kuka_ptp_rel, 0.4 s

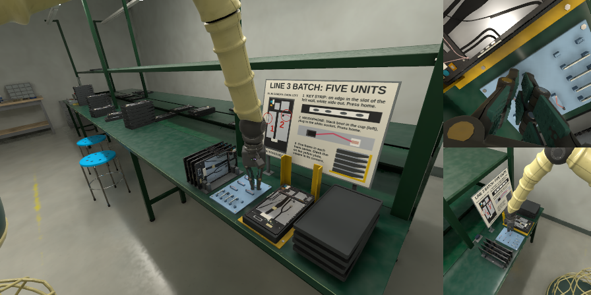R joints 116 7 -1 94 -5 -19 -29, 775 -292 53, 5 1 -100, -45 89 -1, 8. Torso joints 726. Camera 192 -614 503, 71 57 -41, 59 -80 -9

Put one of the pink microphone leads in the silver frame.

PTP_REL {A1 0.35, A2 1.29, A3 3.77, A4 2.02, A5 -10.45, A6 2.83, A7 -13.54}
GRIP(9.0)
